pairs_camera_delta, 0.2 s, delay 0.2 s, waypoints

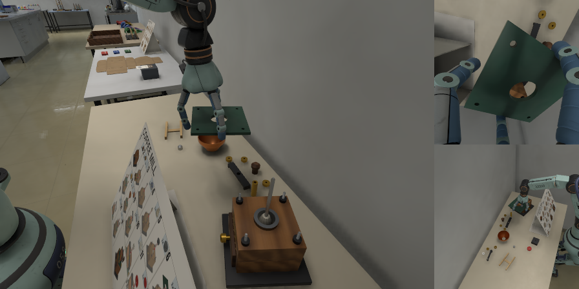R -25 -62 571, 9 81 58, 99 -11 0, 128, tips 0 -53 152, 76 30 145, -76 30 145. Base. Camera 1303, -1 -82 -57

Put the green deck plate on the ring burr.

position x=+48 y=+27 z=-85 rotation rx=-0.4 ry=-1.2 rz=-0.1 grip=-14 thumb thumb_x=+0 thumb_y=-1 thumb_z=+0 index index_x=-34 index_y=-6 index_z=+6 middle middle_x=+34 middle_y=-6 middle_z=+6 | base forward=+0 left=+0 turn_left=+0.0
